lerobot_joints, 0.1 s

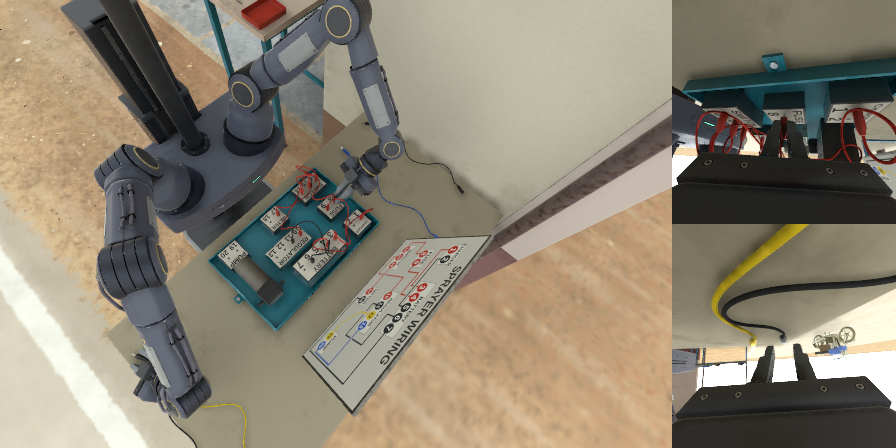R joints 9 60 -32 69 -30 89 -37, 371 -492 29, -78 -31 -54, 38 -93 -1, 26. L joints 17 37 1 99 21 63 -131, 424 175 65, -18 -67 -72, 97 -26 0, 10. Torso joints 470. Base. Camera 689 -186 946, -22 31 -93, 73 68 5
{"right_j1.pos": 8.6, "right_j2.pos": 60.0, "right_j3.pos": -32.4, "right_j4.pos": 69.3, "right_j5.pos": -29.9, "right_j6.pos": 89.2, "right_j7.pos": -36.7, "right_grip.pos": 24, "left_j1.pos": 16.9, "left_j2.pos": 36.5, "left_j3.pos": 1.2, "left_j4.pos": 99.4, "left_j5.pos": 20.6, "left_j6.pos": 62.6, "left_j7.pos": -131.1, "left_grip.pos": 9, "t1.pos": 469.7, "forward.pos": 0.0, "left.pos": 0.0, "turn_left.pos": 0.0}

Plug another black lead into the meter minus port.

{"right_j1.pos": 9.2, "right_j2.pos": 61.0, "right_j3.pos": -32.4, "right_j4.pos": 69.0, "right_j5.pos": -29.6, "right_j6.pos": 88.6, "right_j7.pos": -35.8, "right_grip.pos": 24, "left_j1.pos": 17.0, "left_j2.pos": 37.8, "left_j3.pos": 1.2, "left_j4.pos": 99.7, "left_j5.pos": 20.3, "left_j6.pos": 60.8, "left_j7.pos": -131.8, "left_grip.pos": 0, "t1.pos": 469.4, "forward.pos": 0.0, "left.pos": 0.0, "turn_left.pos": 0.0}
